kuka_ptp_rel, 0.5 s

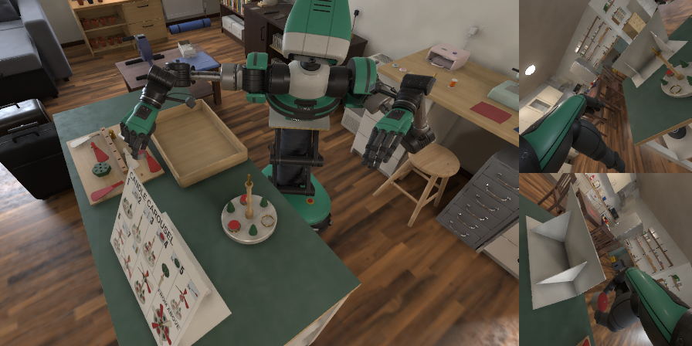R joints 124 91 -82 106 64 -72 15, 534 -523 265, 21 -35 -91, 96 -10 26, 20, tips 15 22 124, 15 70 125, 6 45 62, -10 42 56, -22 42 51. L joints 78 38 -20 114 63 -90 1, 556 149 310, 42 -6 -90, -65 67 -35, 96, tips 15 12 123, 21 -106 124, 4 -106 125, -13 -107 122, -28 -104 102. Torso joints 154. Base. Camera 1109 -154 834, -67 -2 -74, -5 100 2

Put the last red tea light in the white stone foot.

R: PTP_REL {A1 -3.71, A2 -13.16, A3 -3.50, A4 0.71, A5 -2.55, A6 3.62, A7 9.69}
R: GRIP(4.7)
L: PTP_REL {A1 -0.85, A2 0.18, A3 0.00, A4 0.19, A5 -0.15, A6 0.45, A7 -0.12}
SET_torso({t1 2.9})
